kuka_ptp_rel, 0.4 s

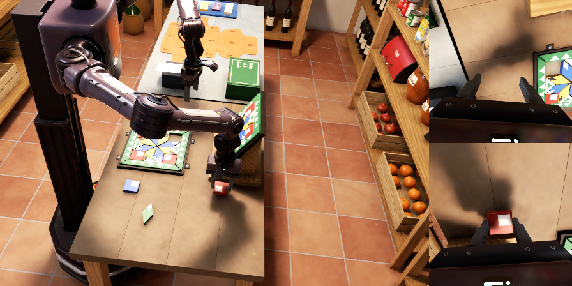R joints 92 43 -118 85 -64 4 50, 519 -268 38, 0 0 -100, -99 13 0, 48. L joints 114 37 -128 121 -62 5 -31, 393 156 122, 0 0 -100, -34 -94 0, 80. Torso joints 749. Base. Camera 421 -1185 1073, 5 74 -67, 100 0 7

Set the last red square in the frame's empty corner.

R: PTP_REL {A1 2.60, A2 10.61, A3 0.53, A4 23.70, A5 -3.09, A6 -8.26, A7 10.34}
R: GRIP(41.5)
L: PTP_REL {A1 -0.21, A2 -0.06, A3 -0.11, A4 -0.19, A5 0.15, A6 -0.13, A7 -0.13}
SET_torso({t1 1.3})
